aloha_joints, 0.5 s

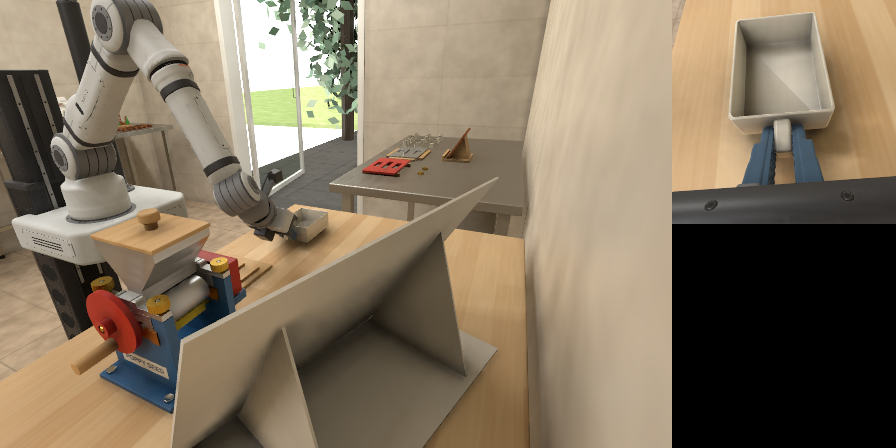R joints 5 43 106 61 56 -141, 585 111 882, 1 72 -69, 100 -2 -1, 14. Torso joints 498. Base. Camera 1023 -554 1245, -39 83 -39, 91 41 -2
[0.095, 0.752, 1.846, 1.056, 0.973, -2.458, 0.12, 0.498, 0.000, 0.000, 0.000]

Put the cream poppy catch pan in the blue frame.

[0.220, 0.479, 2.096, 1.011, 0.859, -2.299, 0.00, 0.498, 0.000, 0.000, 0.000]
